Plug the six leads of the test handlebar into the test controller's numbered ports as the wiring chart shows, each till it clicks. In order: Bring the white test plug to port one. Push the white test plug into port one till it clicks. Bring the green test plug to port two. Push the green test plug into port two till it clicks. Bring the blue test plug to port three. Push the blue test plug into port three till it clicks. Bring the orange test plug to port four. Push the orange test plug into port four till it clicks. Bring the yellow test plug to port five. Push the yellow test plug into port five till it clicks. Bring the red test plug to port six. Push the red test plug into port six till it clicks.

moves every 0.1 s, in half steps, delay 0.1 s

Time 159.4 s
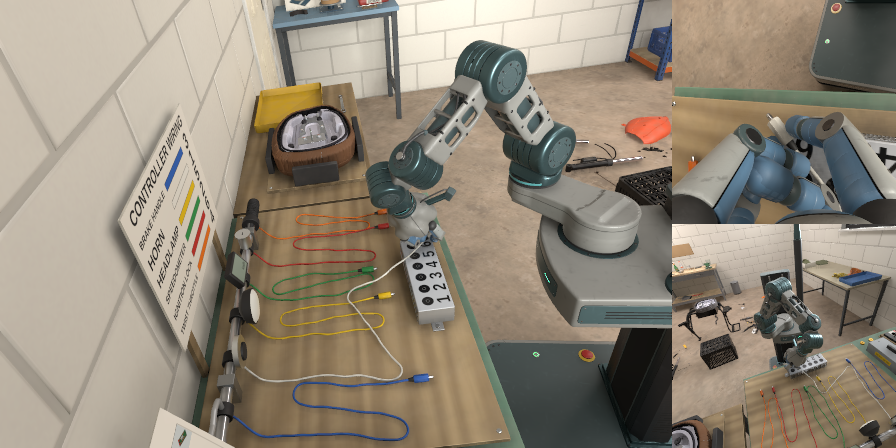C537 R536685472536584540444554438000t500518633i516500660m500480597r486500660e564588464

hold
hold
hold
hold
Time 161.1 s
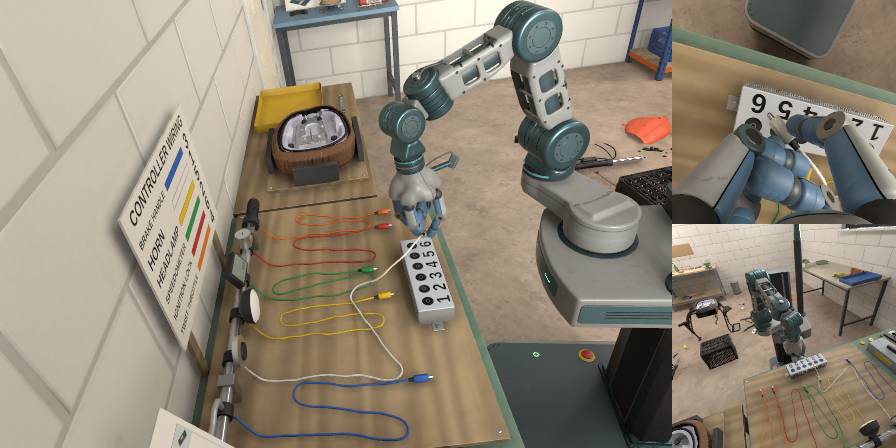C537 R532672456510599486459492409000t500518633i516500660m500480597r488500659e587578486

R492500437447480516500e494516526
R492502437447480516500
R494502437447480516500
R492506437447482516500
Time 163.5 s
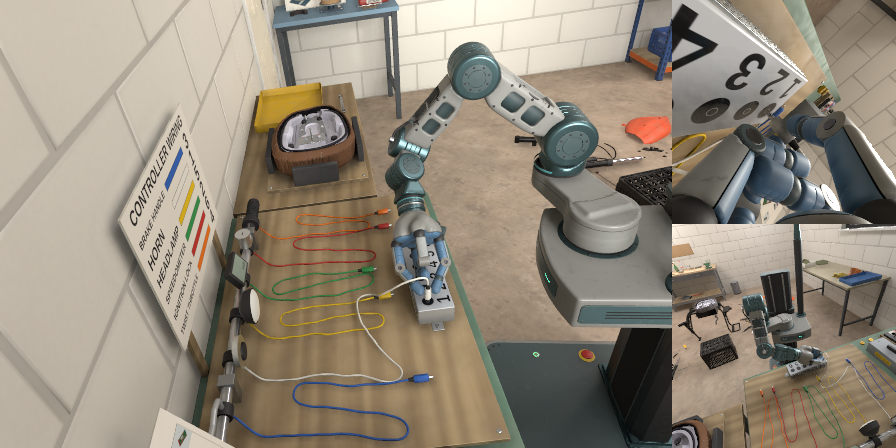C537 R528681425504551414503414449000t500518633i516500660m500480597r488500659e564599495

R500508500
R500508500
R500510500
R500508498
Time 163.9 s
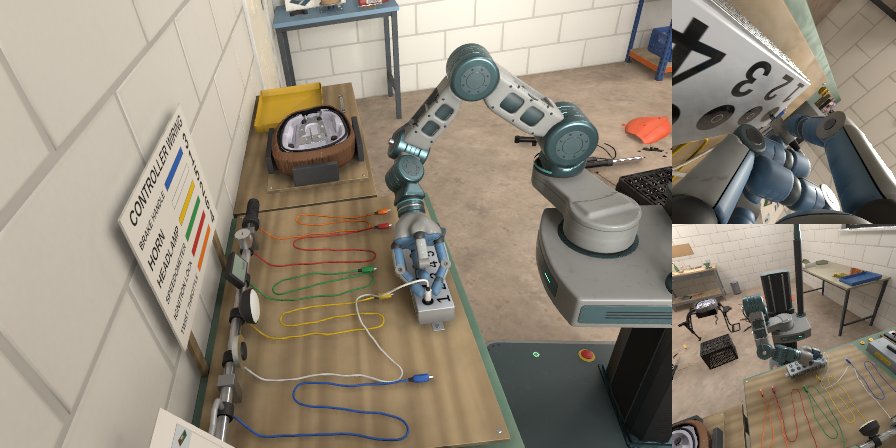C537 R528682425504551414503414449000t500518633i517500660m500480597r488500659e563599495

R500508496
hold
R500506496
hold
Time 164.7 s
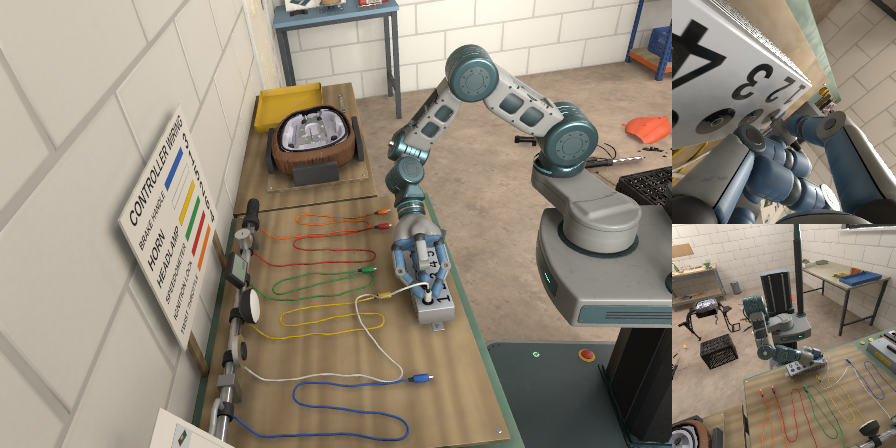C537 R528682424504551414503414449000t500518633i517500661m500480597r488500659e563600495

Rr494500500
Ri499500499r494500500
Ri499500498r497500500
Ri499500498r499500500
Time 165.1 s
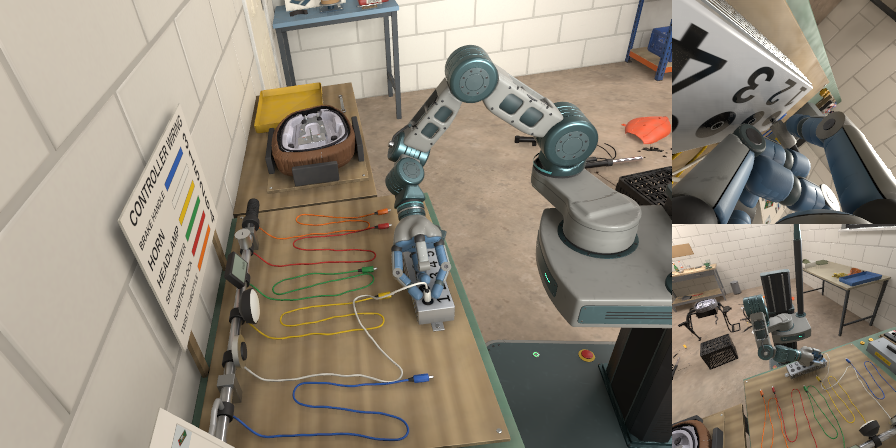C537 R528683424504552415503414448000t500518633i517500660m500480597r481500658e563600495

Rr501500500
hold
Ri500500501
hold
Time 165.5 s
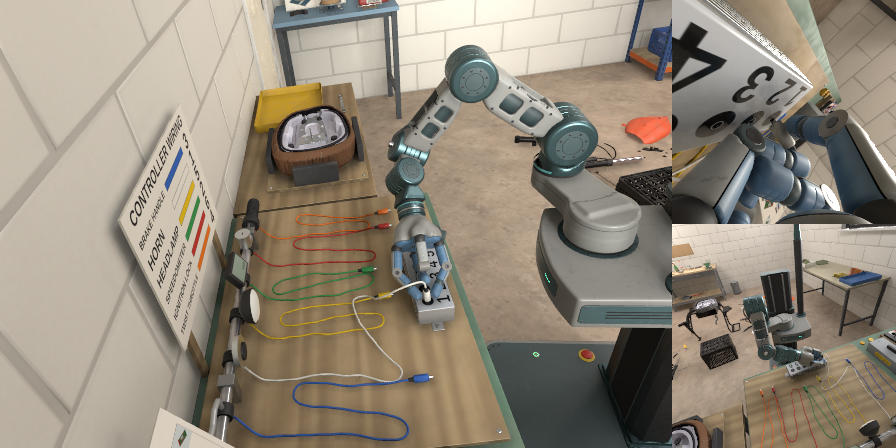C537 R528683424504552415503414448000t500518633i517500660m500480597r482500658e563600495

hold
R500496498
R500490498
R502484498502500500500
R502480498i501500500
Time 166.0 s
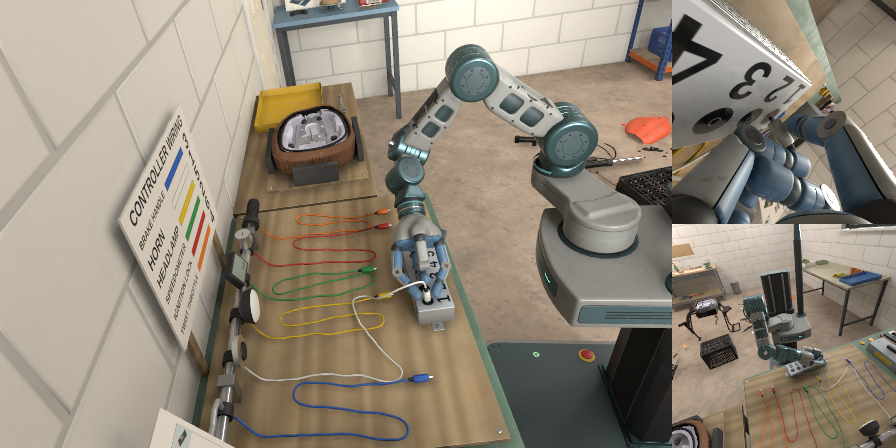C537 R528681424504552415503414448000t500518633i517500660m500480597r482500658e564598494

R502482498502500500500i502500499r499500500
R500486498i504500499
Ri504500499r499500499
Ri502500499r499500499
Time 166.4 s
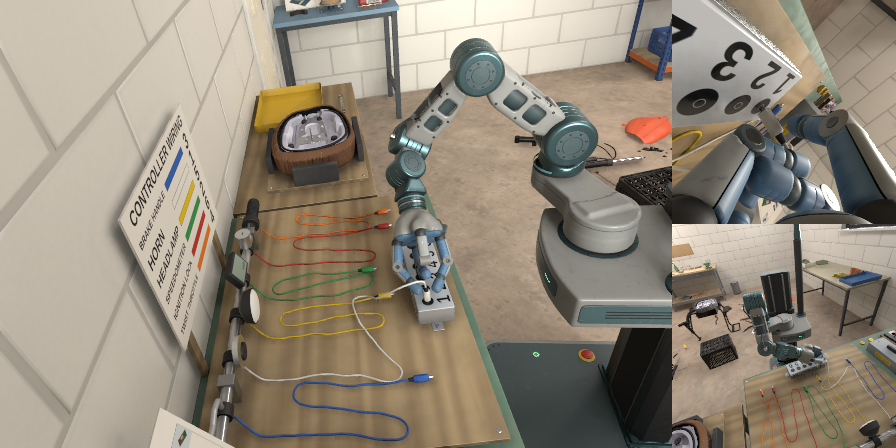C537 R528678424504553415503415447000t500518633i519500659m500480597r481500658e566596494

R500500500i500500498
hold
Ri500500499
Ri494500500r506500500
hold
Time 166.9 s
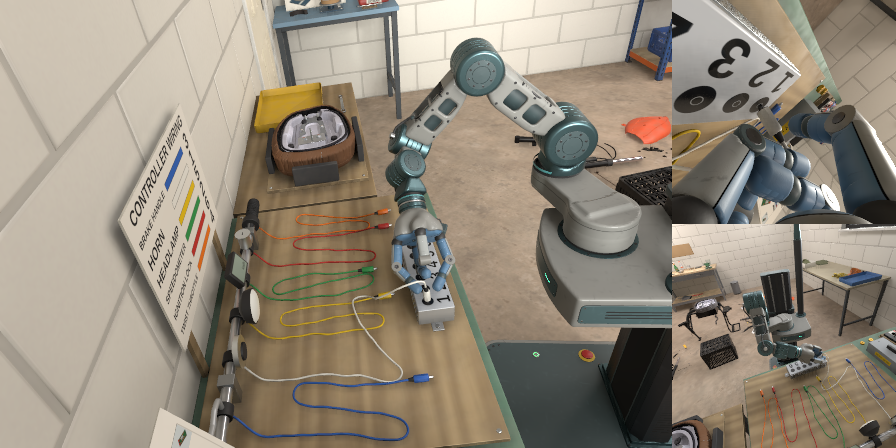C537 R528678424504553415503415447000t500518633i519500658m500480597r481500658e566596494

Ri494500500r506500500
Ri492500499r507500499
Ri493500498r508500498
Rr508500499
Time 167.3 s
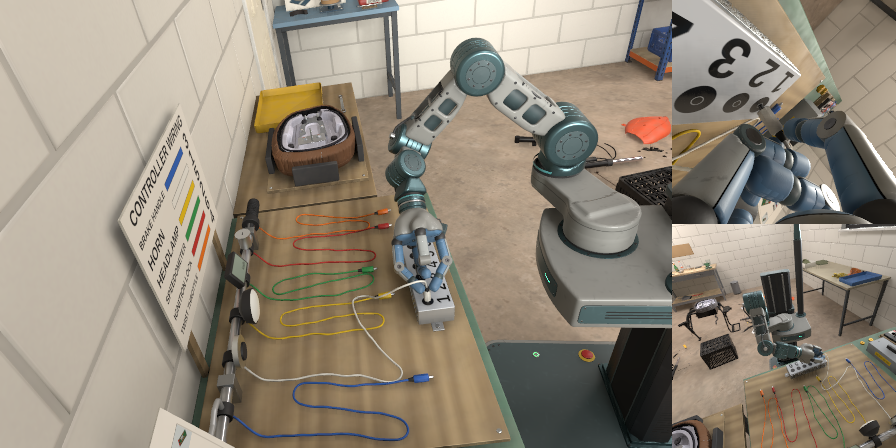C537 R528678424504553415503415447000t500518633i512500657m500480597r488500658e566596494

Ri494500498r508500498
Ri491500496r509500497
Ri488500495r512500494
Ri487500493r513500493
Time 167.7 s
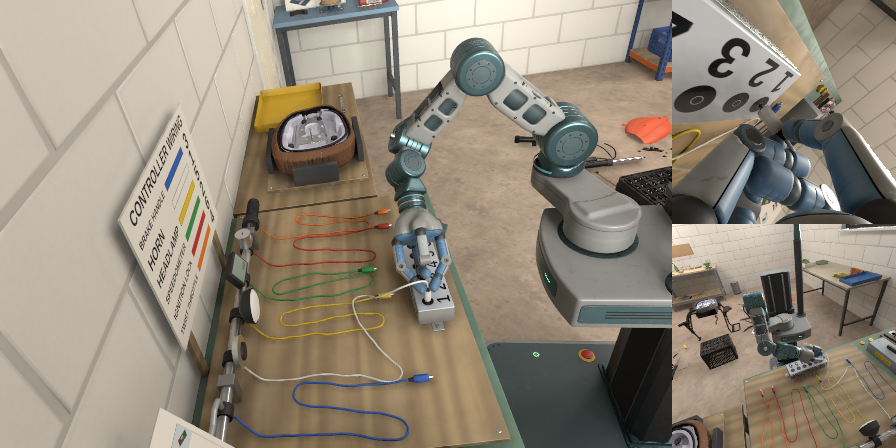C537 R528678424504553415503415447000t500518633i511500658m500480597r490500658e566596494

Ri486500492r512500493
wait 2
R500502500
R500506500
R500510500
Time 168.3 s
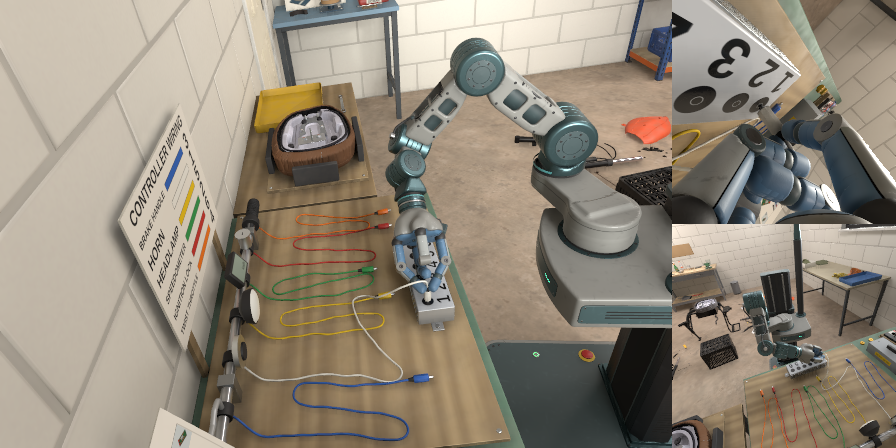C537 R528678424504553415503415447000t500518633i510500658m500480597r490500658e566596494

R500514502
R500516502
R500518502
R500520500i497500498r505500497
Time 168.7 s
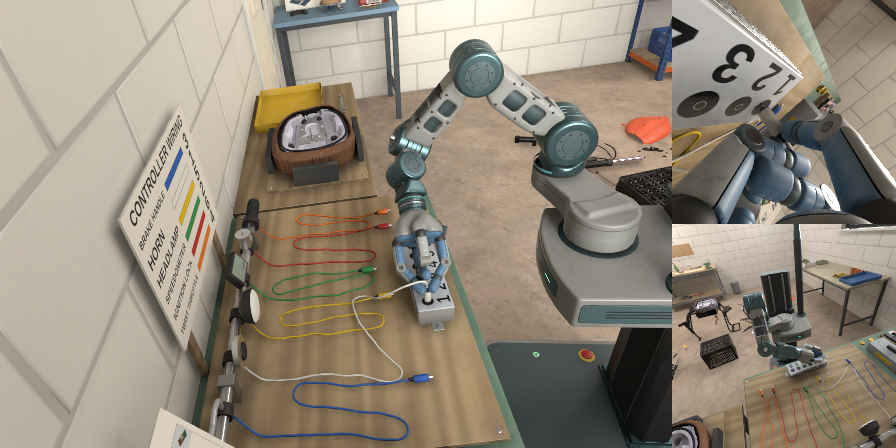C537 R528679424504552415503415448000t500518633i510500657m500480597r489500658e565597494

R500520500i495500498r507500496
Ri493500497r509500495
Ri490500495r512500493
Ri488500494r514500492
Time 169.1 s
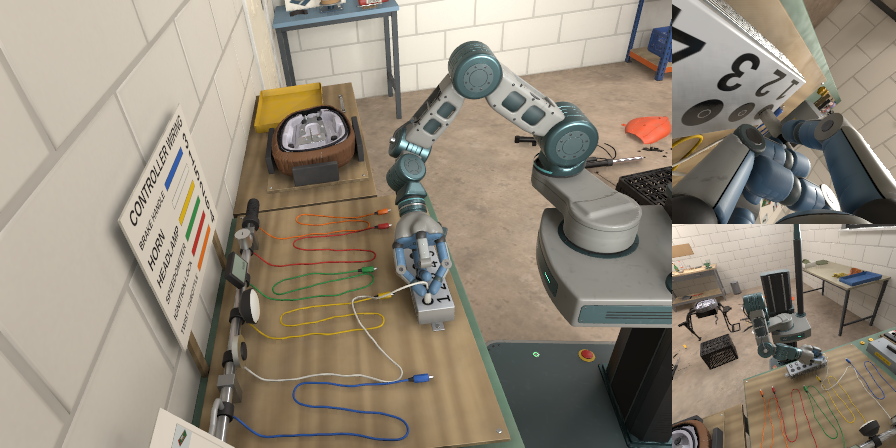C537 R528680424504552415503415448000t500518633i510500657m500480597r489500658e564598494

hold
hold
Ri506500500r494500500
hold
Ri506500500r494500500
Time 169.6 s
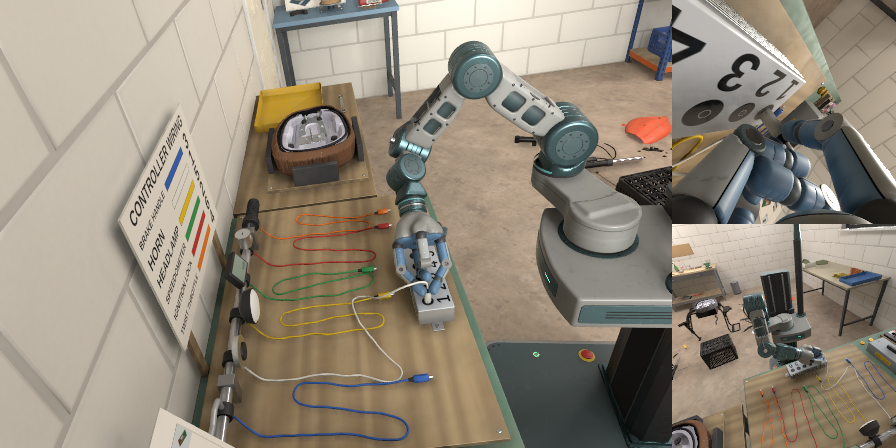C537 R528680424504552415503415448000t500518633i511500657m500480597r489500657e564598494

Ri506500500r494500500
Ri506500500r494500500
Rr497500500
Ri502500500
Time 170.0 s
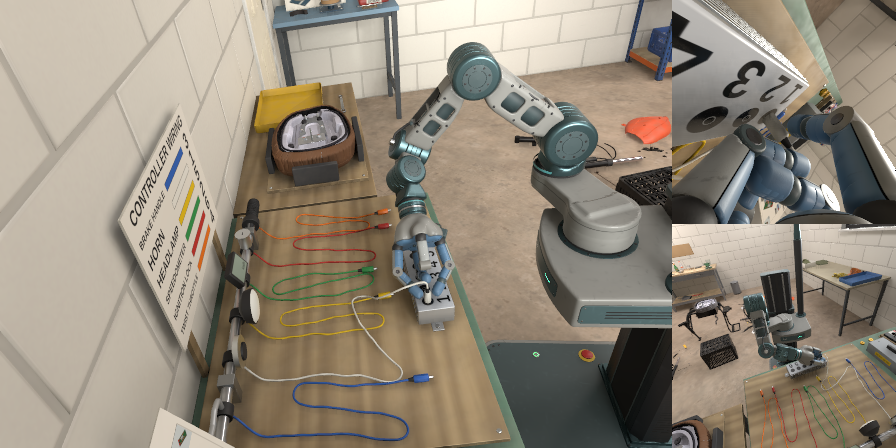C537 R528682424504553415503415447000t500518633i520500657m500480597r480500657e564598494

Ri499500500
hold
hold
R500496506
R499492514
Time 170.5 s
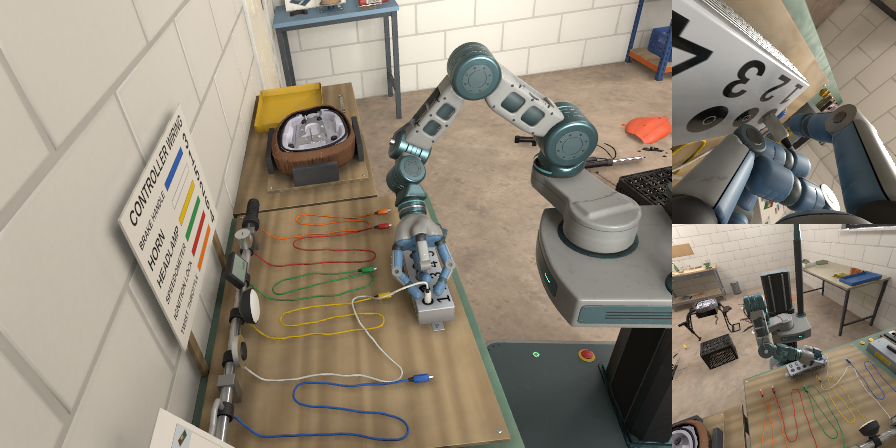C537 R528682424504553415503415447000t500518633i520500657m500480597r480500657e564598494

R498484524502502498500
R498476528504506496500
R498466530509514493500
R494460530513524487500
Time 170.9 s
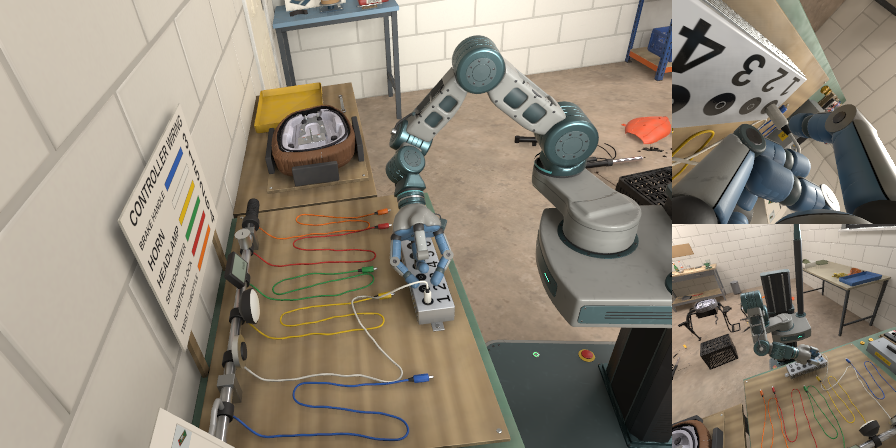C537 R528677430501556417497417444000t500518633i520500657m500480597r480500657e569594497

R486460529519534483500
R476464528523540480500
R462476531526542478500
R449488537526542478500
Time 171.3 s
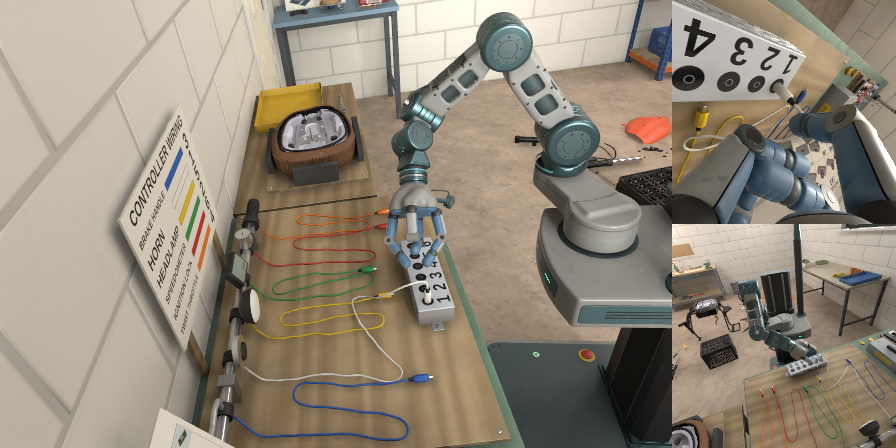C537 R524670436490566426474426438000t500518633i520500657m500480597r480500657e579586496

R443494540526544478500
R441496538526544478500
R441496538528544478500e493500483
R439498538528542478500e483500481
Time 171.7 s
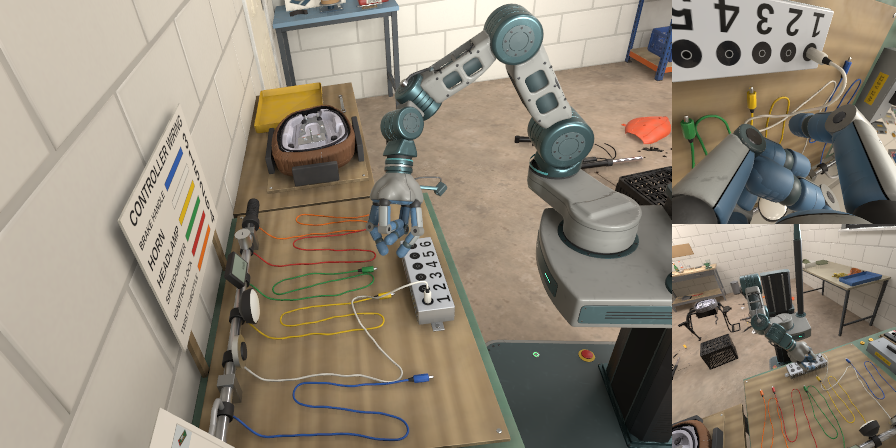C537 R510669446482583447439448440000t500518633i520500657m500480597r480500657e581582492

R439498540526544478500e473502480
R437498536526544478500
R441502536528542478500
R446508532528542478500
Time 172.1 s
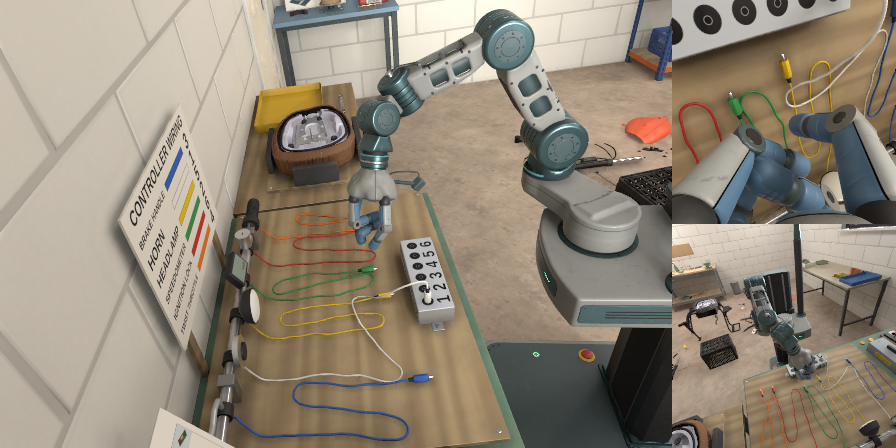C537 R498669455483593469416470456000t500518633i520500657m500480597r480500657e574583487

R456520523528544478500
R471534512528544478500
R486546503525540480500
R494550498523536482500
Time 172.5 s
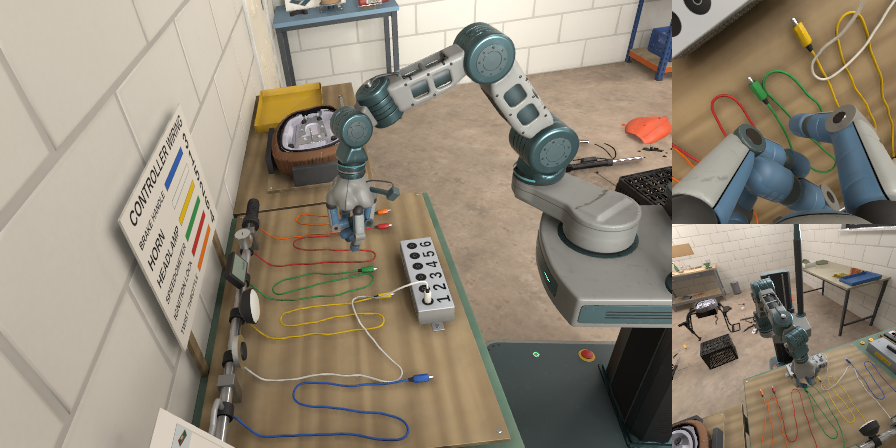C537 R492675459493599490402491481000t500518633i520500657m500480597r480500657e562586479

R498540496519528485500
R498528496513518491500
R500514500508508497500
R500506500
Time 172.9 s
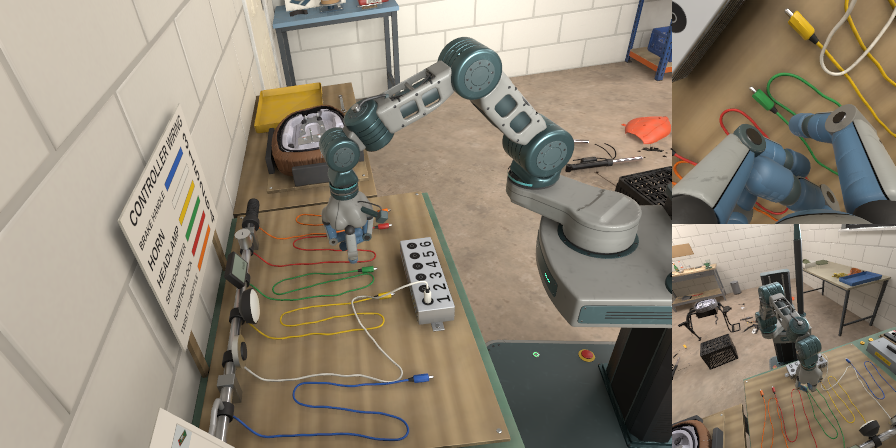C537 R491682459500600500400500495000t500518633i520500657m500480597r480500657e557589474

hold
R500500500500500500500
R500500500
hold
R502504500
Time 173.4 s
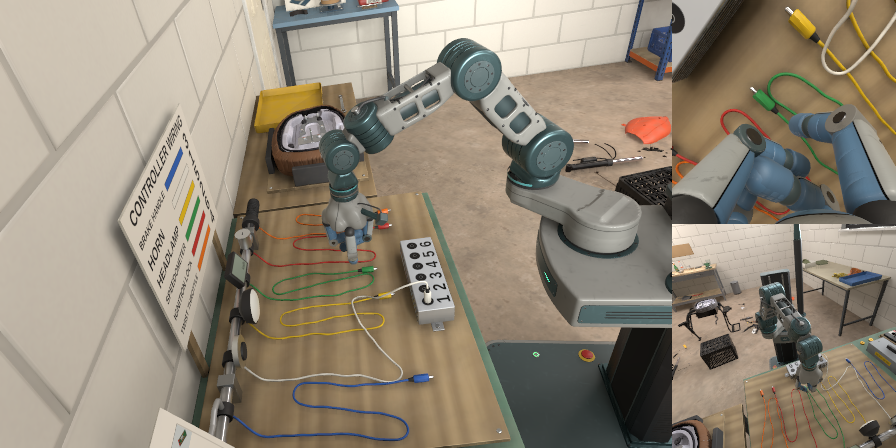C537 R491682459500600500400500496000t500518633i520500657m500480597r480500657e557589474

R506512502
R514524505
R520534507
R522540505
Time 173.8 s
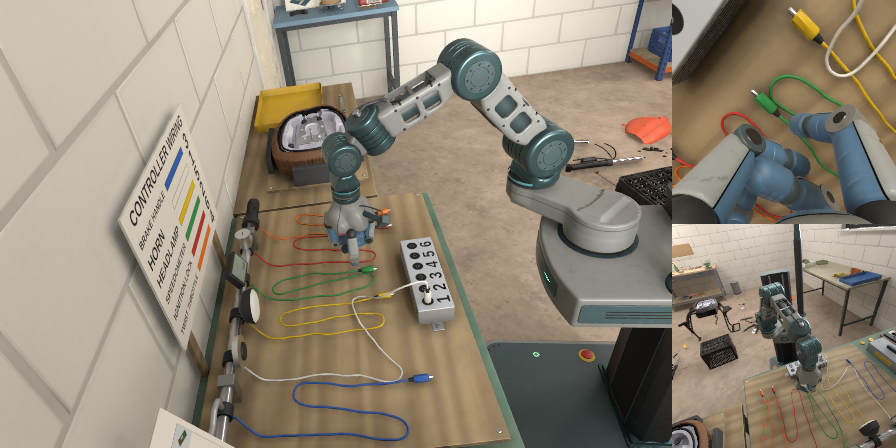C537 R493685459500600500400500496000t500518633i520500657m500480597r480500657e557589474

R522540505
R516534505
R510526503
R506518500
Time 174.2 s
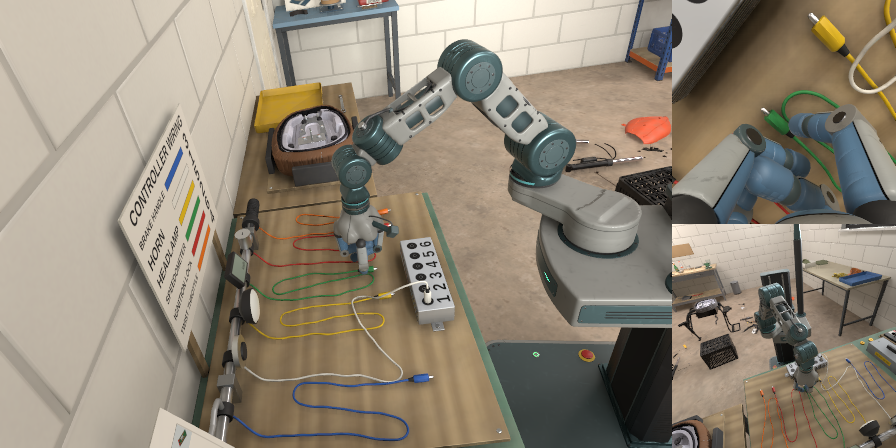C537 R497693460500600500400500495000t500518633i520500657m500480597r480500657e557590474

R504510500
R502506500
hold
hold
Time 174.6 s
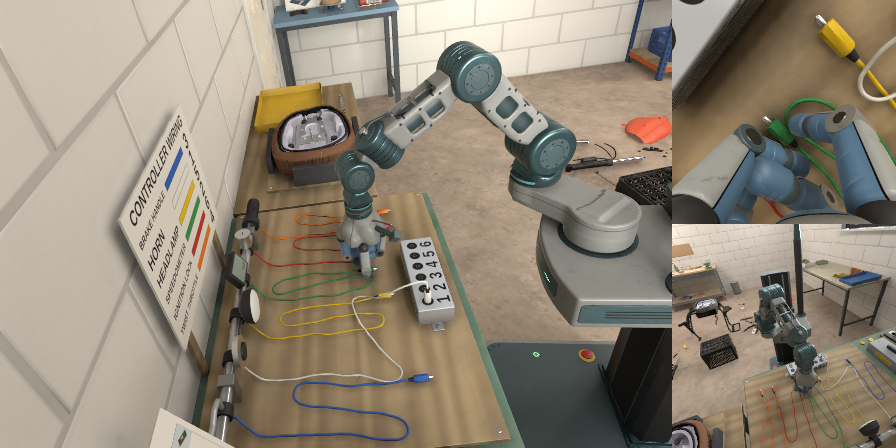C537 R498695460500600500400500495000t500518633i520500657m500480597r480500657e557591474

hold
Ri494500500r506500500
hold
Ri494500500r506500500
Ri495500500r505500500
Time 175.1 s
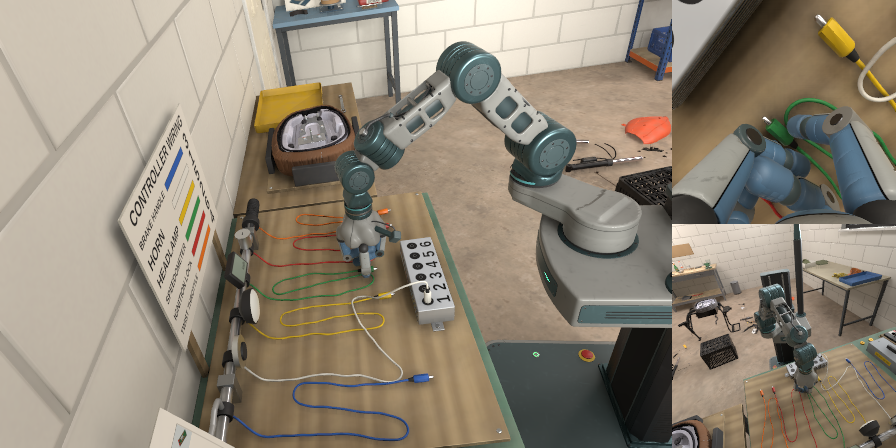C537 R498695460500600500400500495000t500518633i515500658m500480597r484500658e557591474

Ri495500500r506500500
Ri494500500r506500500
Ri493500499r507500499
Ri491500497r510500497
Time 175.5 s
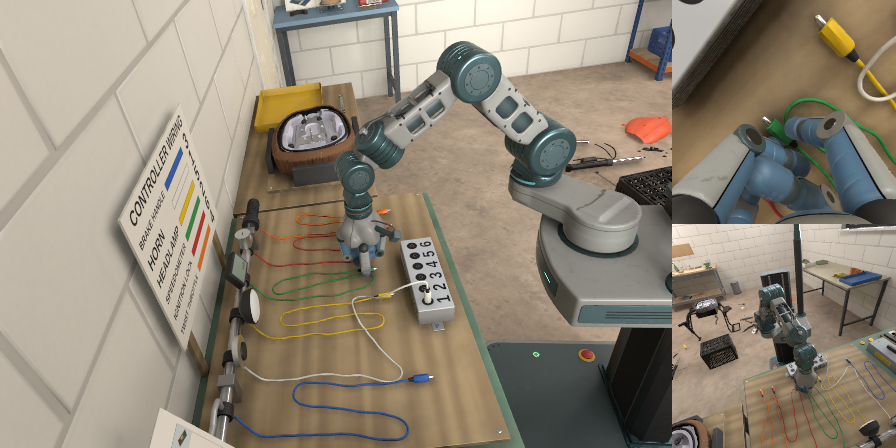C537 R498695460499600500400499495000t500518633i514500659m500480597r485500660e557591474

Ri489500495r512500494
Ri491500495r511500494
hold
hold
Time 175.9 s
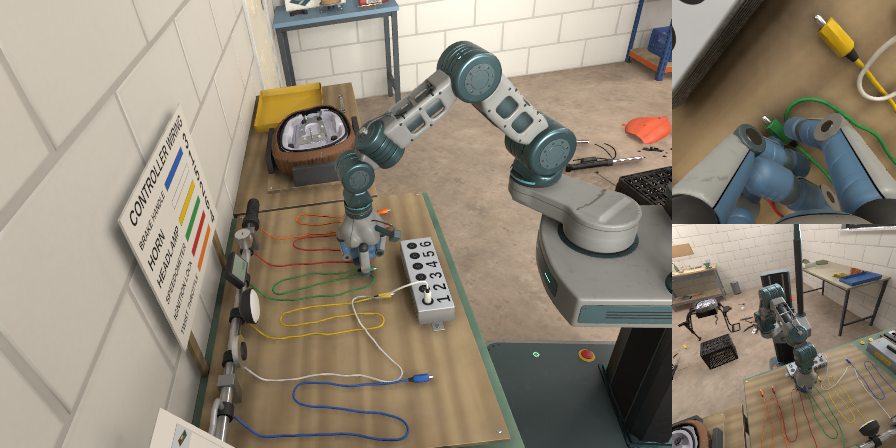C537 R498695460499600500400499495000t500518633i513500659m500480597r486500660e557591474

R502500500
R502494500
R500486500
R500476500
R500472500
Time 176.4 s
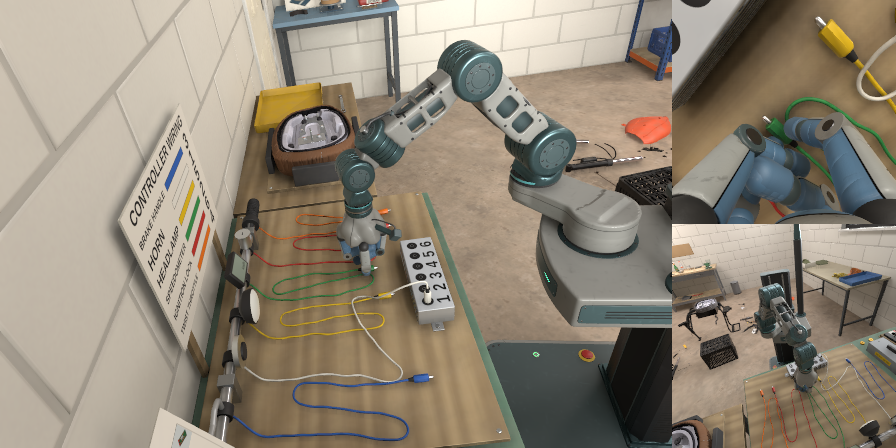C537 R498693460500600500400500495000t500518633i513500659m500480597r486500659e558590475

R500476500
R500484500
R500494500500500498500
hold
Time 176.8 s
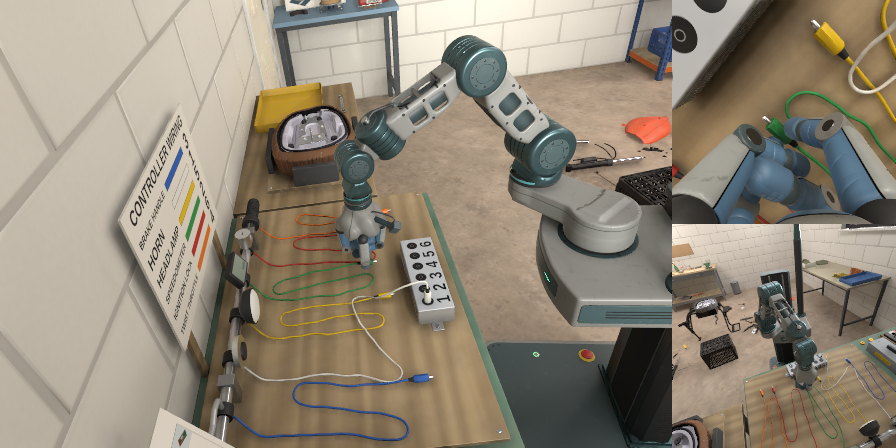C537 R498689460500600500400500495000t500518633i513500659m500480597r486500659e559588475

hold
hold
R500488500500496500500
R502474500500492500500
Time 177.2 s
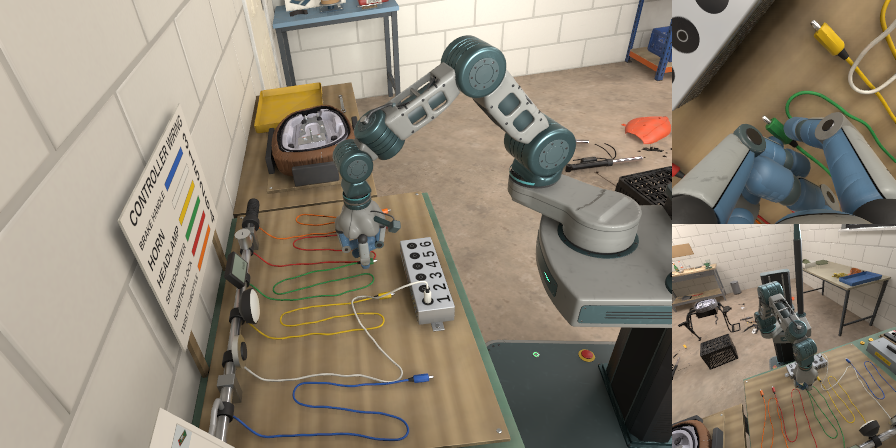C537 R498689460500600500400500495000t500518633i513500659m500480597r486500659e559588475

R506452500500484500500
R510434501500478500500
R510422501500474500500
R514420501500472500500
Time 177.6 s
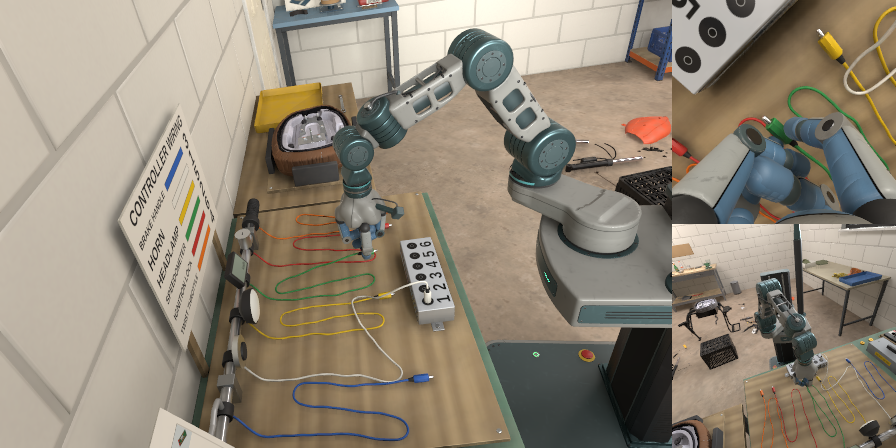C537 R499677460500600500402500483000t500518633i513500659m500480597r486500659e565584476

R524430506500470500500
R535444512500472498500
R556470526500472498500
R578496535500472498500
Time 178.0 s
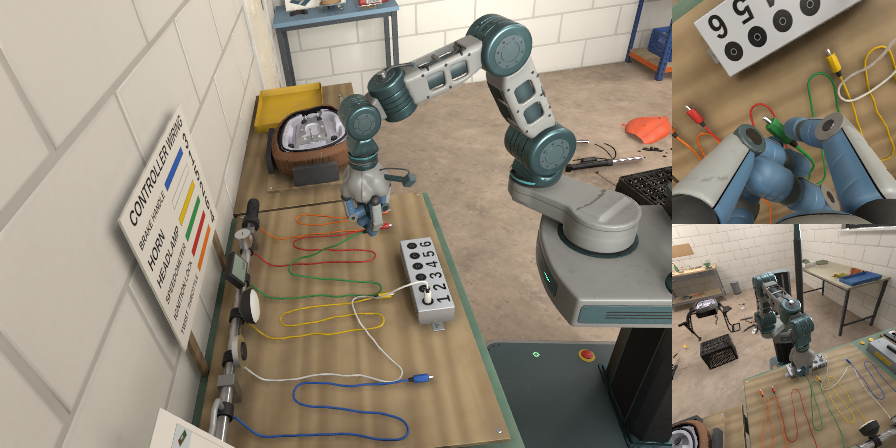C537 R505664462500600500407500462000t500518633i513500659m500480597r486500659e575579479

R590516538500472500500
R592530536500472500500
R586544530500470498500
R577554523500470498500
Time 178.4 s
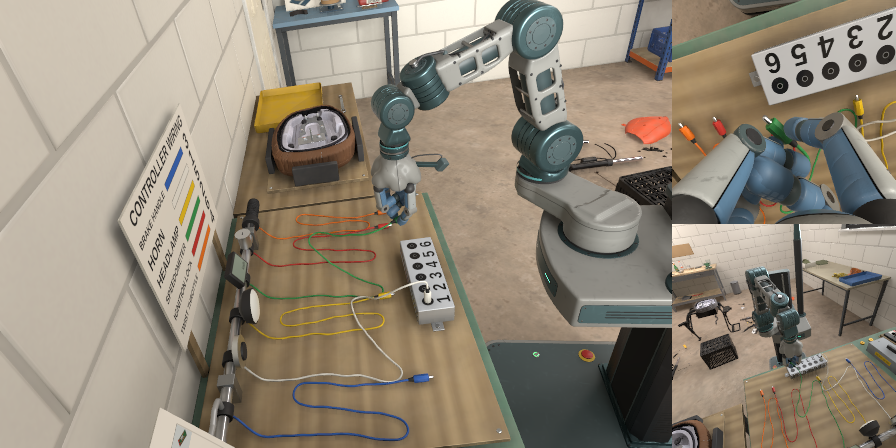C537 R524668470499600500417499444000t500518633i513500659m500480597r486500659e591576485

R561556516500472498500
R545554511500476498500
R528540506500482500500
R512526501500488500500
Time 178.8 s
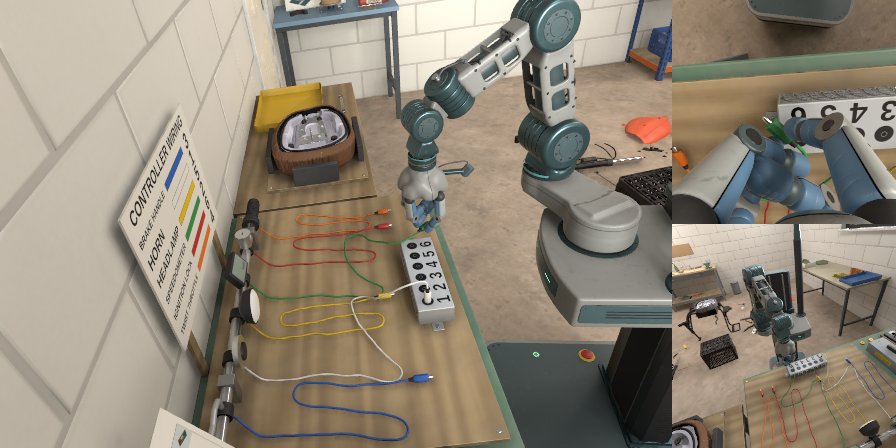C537 R536680473500600500430500429000t500518633i513500659m500480597r486500659e595575487

R504512500
hold
hold
hold
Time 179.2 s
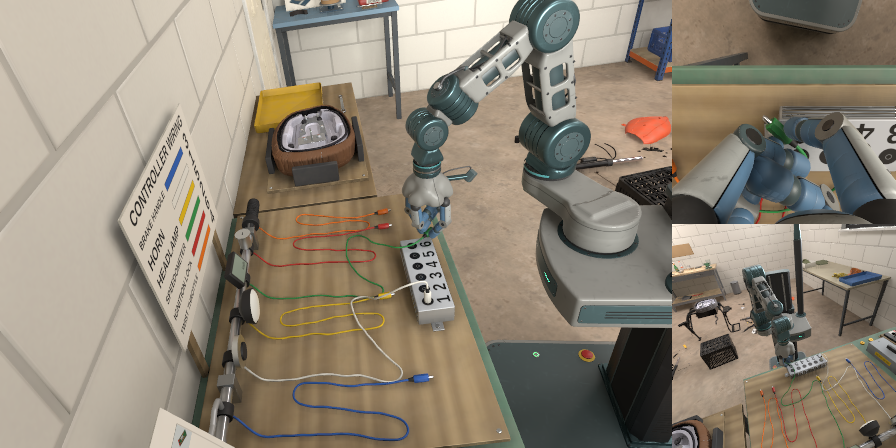C537 R537682473500600500432500426000t500518633i513500659m500480597r486500659e594575486

R500504500e500508502
R500510498
R500510498502498496500
R496510496509498491500
